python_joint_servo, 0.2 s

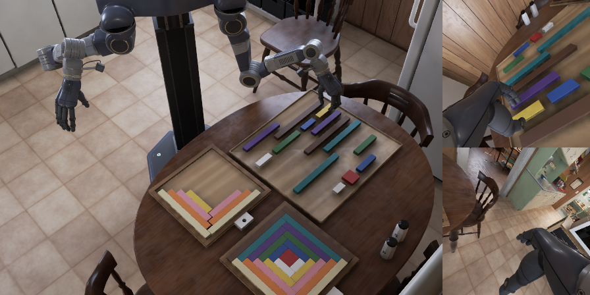R joints 99 75 -55 128 70 -102 43, 332 -400 264, 0 0 -100, 88 -48 0, 96, tips 15 -12 123, 21 106 124, 4 106 125, -13 107 122, -28 104 102. L joints 85 18 -20 104 26 -89 -27, 303 547 57, 0 -1 -100, -86 -51 0, 32, tips 15 -23 124, 24 -70 126, 7 -70 125, -10 -41 66, -21 -39 59. Torso joints 514. Base. Camera 1575 -97 1434, -64 10 -76, 21 98 -5
right.servo_j([1.735, 1.316, -0.964, 2.242, 1.216, -1.773, 0.758])
right.gripper.move(0.096)
right.move_thumb(0.015, -0.012, 0.123)
right.move_index(0.021, 0.106, 0.124)
right.move_middle(0.004, 0.106, 0.125)
right.move_ring(-0.013, 0.107, 0.122)
right.move_little(-0.028, 0.104, 0.102)
left.servo_j([1.480, 0.315, -0.341, 1.813, 0.451, -1.545, -0.471])
left.gripper.move(0.032)
left.move_thumb(0.015, -0.023, 0.124)
left.move_index(0.024, -0.070, 0.126)
left.move_middle(0.007, -0.070, 0.125)
left.move_ring(-0.010, -0.041, 0.066)
left.move_little(-0.021, -0.039, 0.059)
torso.move(0.514)
base.move(0.000, 0.000, 0.000)

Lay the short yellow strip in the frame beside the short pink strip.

left.servo_j([1.481, 0.312, -0.341, 1.814, 0.450, -1.543, -0.475])
